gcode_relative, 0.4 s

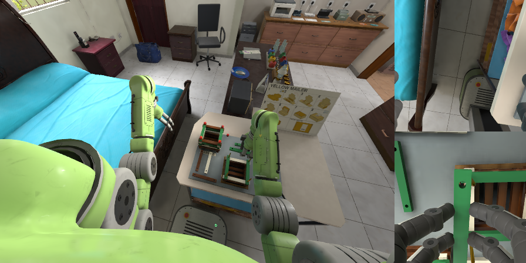R 482 -138 147, 0 0 -100, -100 -2 0, 13, tips 18 -12 146, 18 16 146, -18 14 147, -18 -14 147. L 470 347 214, 0 0 -100, 18 -98 0, 126, tips 18 74 147, 18 -74 147, -18 -74 147, -18 74 147. Base. Camera 103 21 782, 56 16 -81, 27 -96 0

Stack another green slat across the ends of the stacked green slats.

T1 G91 G1 X-6.3 Y1.5 Z-0.3 A0.0 B0.1 C1.8 S0.0
